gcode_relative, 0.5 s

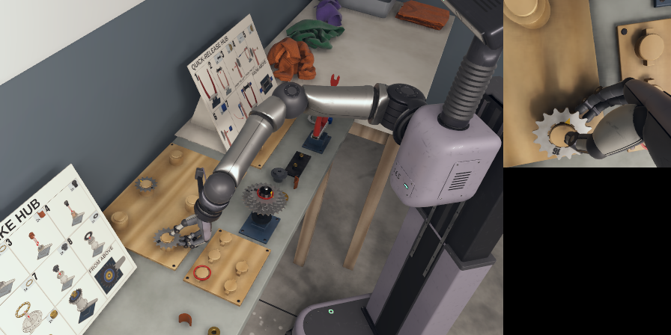R 642 -89 860, 81 -15 -57, -56 10 -82, 22, tips 12 22 104, 20 57 105, 5 57 105, -9 34 55. Base. Camera 790 721 1816, -27 -70 -66, -96 28 10

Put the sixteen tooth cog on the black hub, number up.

G91 G1 X0.7 Y-0.8 Z0.3 A-0.4 B-2.0 C0.0 S22.4
